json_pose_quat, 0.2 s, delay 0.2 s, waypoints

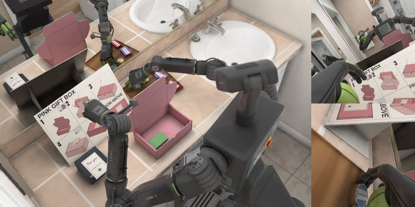R 701 -166 24, 35 -21 -91, 55 83 2, 45, tips 15 15 124, 24 75 125, 7 75 125, -10 40 65, -21 39 59. L 521 238 342, 46 -15 -87, -88 1 -47, 50, tips 15 -15 124, 23 -79 125, 6 -79 125, -10 -40 66, -21 -39 60. Base. Camera -195 682 1356, 42 -47 -77, -79 -61 -6
{"right": {"position": [0.701, -0.166, 0.024], "rotation": [0.202, 0.285, 0.936, -0.049], "gripper": 0.045, "thumb": [0.015, 0.015, 0.124], "index": [0.024, 0.075, 0.125], "middle": [0.007, 0.075, 0.125], "ring": [-0.010, 0.040, 0.065], "little": [-0.021, 0.039, 0.059]}, "left": {"position": [0.521, 0.238, 0.342], "rotation": [0.120, -0.670, 0.699, -0.220], "gripper": 0.050, "thumb": [0.015, -0.015, 0.124], "index": [0.023, -0.079, 0.125], "middle": [0.006, -0.079, 0.125], "ring": [-0.010, -0.040, 0.066], "little": [-0.021, -0.039, 0.060]}, "base": [0.000, 0.000, 0.000]}

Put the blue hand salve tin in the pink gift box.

{"right": {"position": [0.690, -0.172, 0.066], "gripper": 0.029, "thumb": [0.016, 0.039, 0.120], "index": [0.023, 0.063, 0.123], "middle": [0.006, 0.064, 0.122], "ring": [-0.010, 0.040, 0.061], "little": [-0.020, 0.040, 0.055]}, "left": {"thumb": [0.015, -0.014, 0.124], "middle": [0.006, -0.080, 0.125], "ring": [-0.010, -0.041, 0.066]}, "base": [0.000, 0.000, 0.001]}
